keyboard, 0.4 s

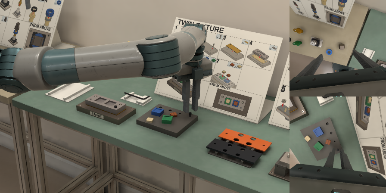R 150 765 1442, 0 100 0, 90 0 43, 22. L -536 534 1892, 0 100 0, 98 0 -17, 128. Camera 817, 0 45 89, 100 1 0

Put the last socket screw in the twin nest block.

R> f8
